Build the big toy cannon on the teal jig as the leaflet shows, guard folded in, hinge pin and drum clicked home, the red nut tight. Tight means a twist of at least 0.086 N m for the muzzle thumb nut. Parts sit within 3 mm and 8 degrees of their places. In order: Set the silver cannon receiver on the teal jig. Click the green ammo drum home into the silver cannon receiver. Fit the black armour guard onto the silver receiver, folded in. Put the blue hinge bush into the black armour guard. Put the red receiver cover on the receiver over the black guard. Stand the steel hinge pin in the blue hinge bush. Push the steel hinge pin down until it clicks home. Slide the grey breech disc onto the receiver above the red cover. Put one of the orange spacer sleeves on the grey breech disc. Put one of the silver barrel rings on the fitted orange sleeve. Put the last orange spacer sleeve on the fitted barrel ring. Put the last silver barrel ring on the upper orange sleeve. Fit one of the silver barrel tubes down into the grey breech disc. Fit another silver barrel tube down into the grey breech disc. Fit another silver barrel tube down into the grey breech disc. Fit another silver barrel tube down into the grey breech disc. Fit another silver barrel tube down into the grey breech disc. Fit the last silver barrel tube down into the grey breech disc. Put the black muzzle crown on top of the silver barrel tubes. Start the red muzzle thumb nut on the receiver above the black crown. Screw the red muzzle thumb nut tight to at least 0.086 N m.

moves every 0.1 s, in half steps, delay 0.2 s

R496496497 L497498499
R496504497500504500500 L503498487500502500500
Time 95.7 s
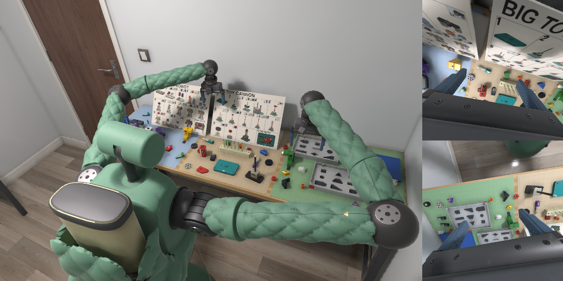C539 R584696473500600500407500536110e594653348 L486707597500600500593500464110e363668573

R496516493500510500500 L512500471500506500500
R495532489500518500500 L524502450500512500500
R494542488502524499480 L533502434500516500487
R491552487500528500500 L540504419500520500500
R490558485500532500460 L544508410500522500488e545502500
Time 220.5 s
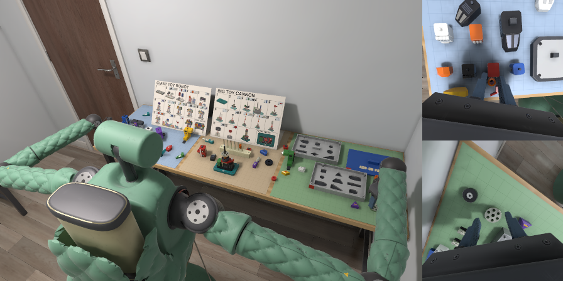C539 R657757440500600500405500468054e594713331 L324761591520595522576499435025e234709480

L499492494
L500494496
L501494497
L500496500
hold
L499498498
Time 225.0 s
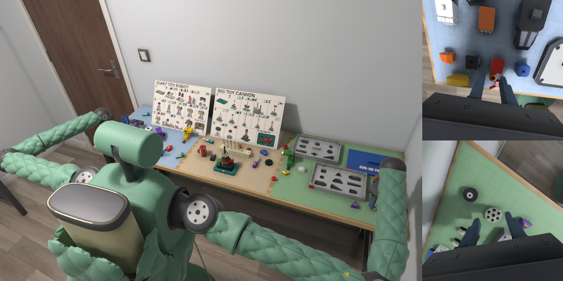C539 R657757440500600500405500468054e594713332 L322760589500600499586500449031e239700495

L496502497
hold
L499498498500500500480
hold
hold
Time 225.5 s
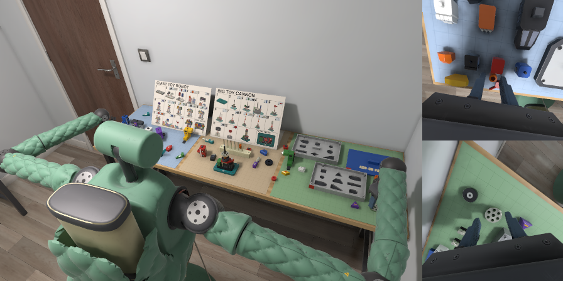C539 R657757440500600500405500468054e594713332 L322761589500600500587500450031e239700494

hold
L497496499
L497480499
L498458501
L500434500
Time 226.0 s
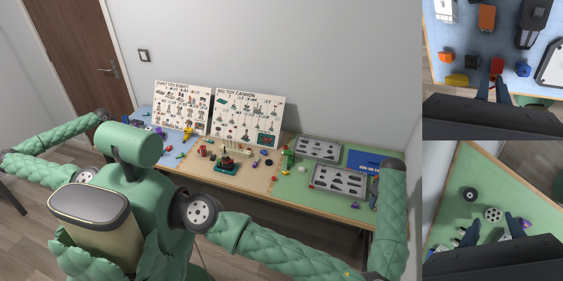C539 R657757440500600500405500468054e594713332 L322760589500600500587500450015e239700494

L501414497
L506402495
L521404492
L551430481
L583458469
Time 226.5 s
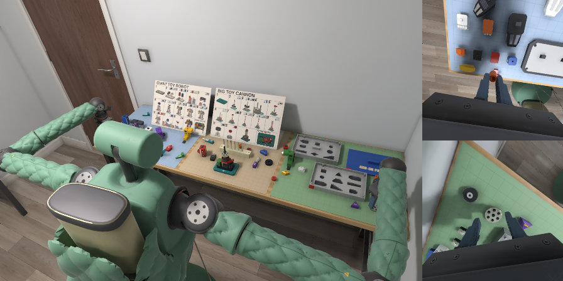C539 R657757440500600500405500468054e594713332 L323740588500600500587500450015e239699495

L598478463
L603482463e526458552
L600486462e530454554
L600484462e534450557
L600486462
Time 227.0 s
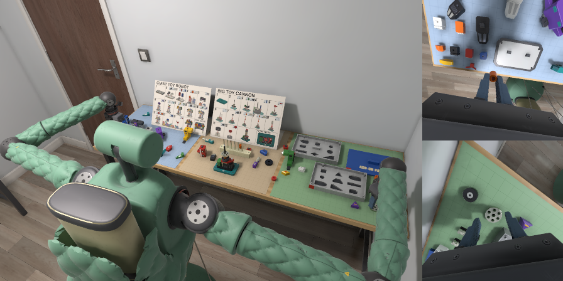C539 R657757440500600500405500468054e594712332 L346730580499600500587501450015e244691505

L602484462
L600486462
L598486463e556442566
L598484463
L596484464
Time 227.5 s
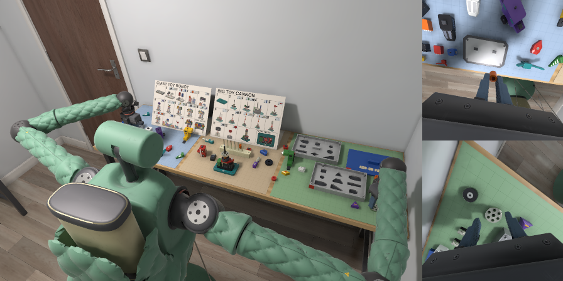C539 R657758440500600500405500468054e594713332 L374727569499600500587501450015e255678521

L600486463
L598486463e583442565
L598484463e588442563
L600482463e594446562
L600484462e598452560
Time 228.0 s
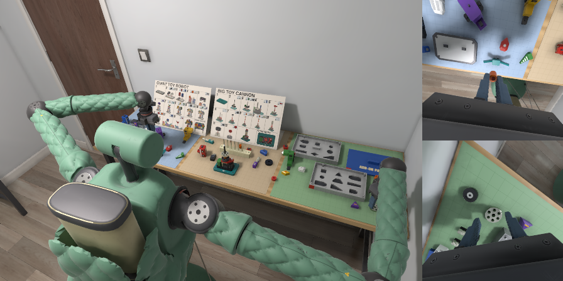C539 R657758440500600500405500468054e594713332 L401723558499600500587501450015e274663538

L600484462e602452555
L595486463e604456550
L595486463e607460547
L600484463e614460543
L598484463e613466537
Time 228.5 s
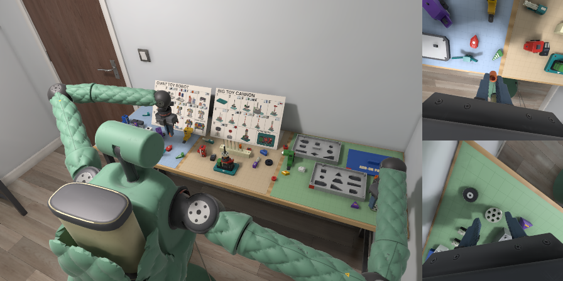C539 R657757440500600500405500468054e594713332 L429720547499600500587501450015e301649551

L600484463e617468532
L596486464e615470527
L596484464e616474521
L598482463e619478518
L598484463e618480512
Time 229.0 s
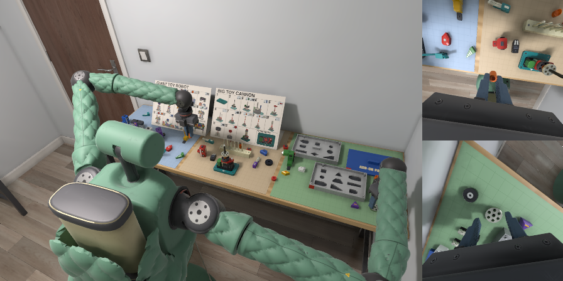C539 R658758440500600500405500468054e594713331 L456716537499600500587501450015e331638559

L598484463e618482507
L596484464e616486504
L594486463e614490498
L586494465e606496496
L573502472e593504497
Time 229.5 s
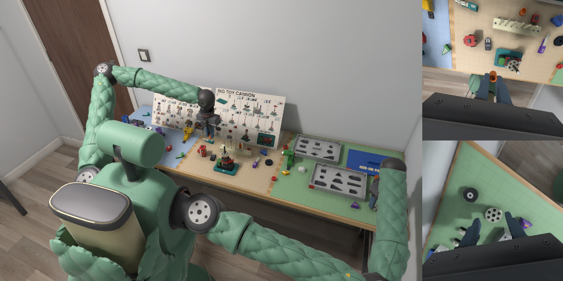C539 R658758440500600500405500468054e594713331 L484712526499600500587501450015e362632560

L547516483e568512501
L521526492e541516506
L503520496
hold
hold
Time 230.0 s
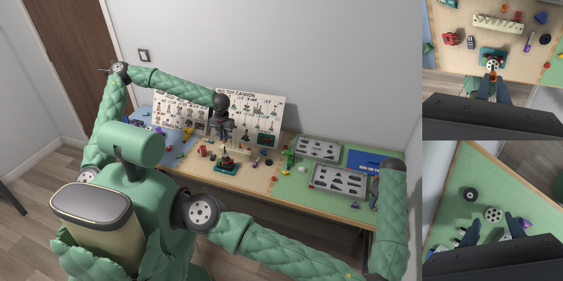C539 R658758440500600500405500468054e594713331 L498716520500600500587500450015e380632558

L499496498
hold
hold
L496496500
hold
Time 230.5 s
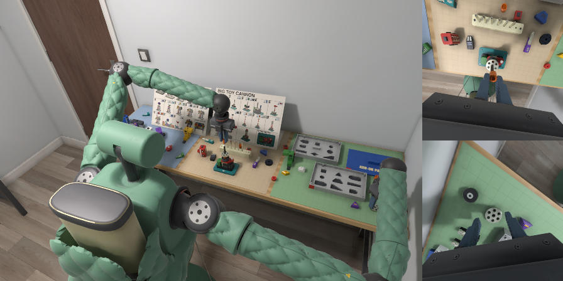C539 R658758440500600500405500468054e594713331 L498717520500600500587500450015e381632559

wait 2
L497498499
L496500497
L495504494497502499500
L495502494
L495500496
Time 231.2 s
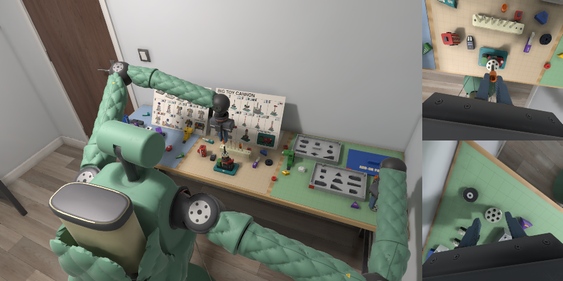C539 R658758440500600500405500468054e594713331 L497717520500600500587500450015e380632559

L496504497
L497508499
L497508499
L497508499
L499510498
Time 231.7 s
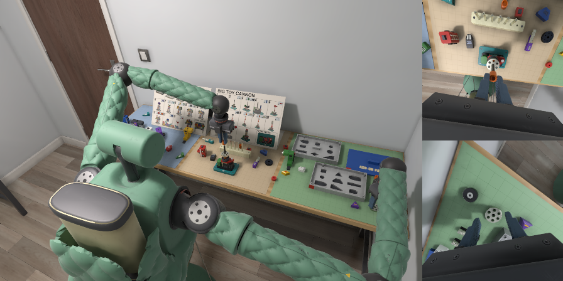C539 R657758440500600500405500468054e594713331 L497718520500600499586499449015e380633560

L499510498
L497508499
L497506499
L497504499
hold
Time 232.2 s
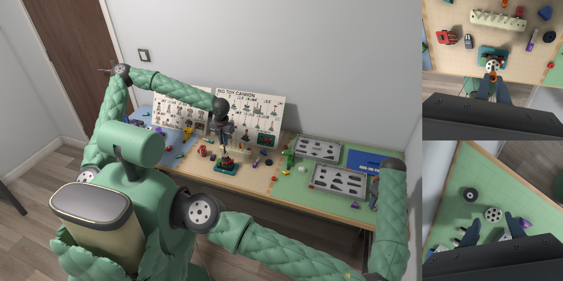C539 R657758440500600500405500468054e594713331 L497722520500600499586499449015e381635560

hold
hold
L496514497
L496530497e518514504
L497536499
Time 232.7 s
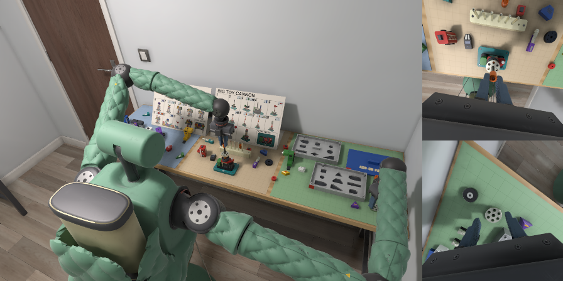C539 R657757440500600500405500468054e594713331 L497723520500600499586499449015e381636561

L497534499
L499526498
L497518499
L497512499
L496508497
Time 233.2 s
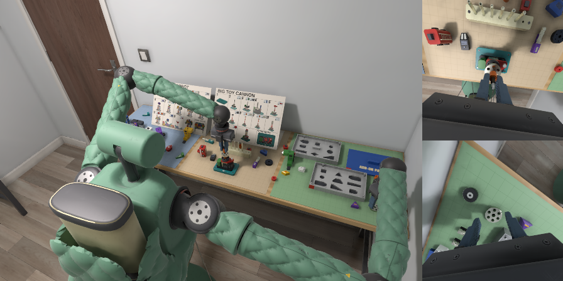C539 R657758440500600500405500468054e594713331 L497732520500600499586499449015e383639562

L498504496
L499500498500500500512
hold
hold
L497498499
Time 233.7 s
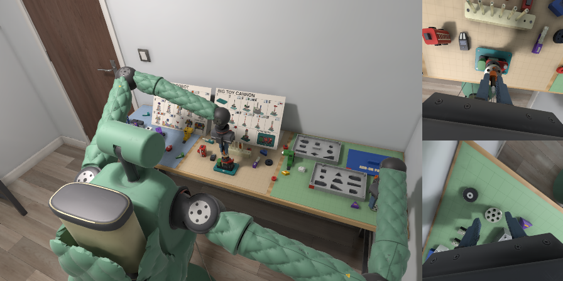C539 R657757440500600500405500468054e594713331 L497734519500600499586500449015e384640562

L497494499
L497478499
L497458499e501486493
L494434501e494472488
L488422506
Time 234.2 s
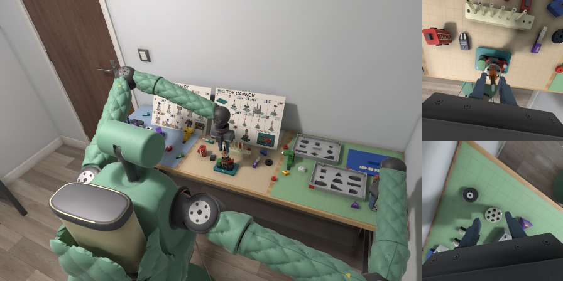C539 R657758440500600500405500468054e594713331 L497731520500600499586499449027e383640562

L464432525
L433454545
L417470558e412506504
L413480562e411508503
L413484562e413512502
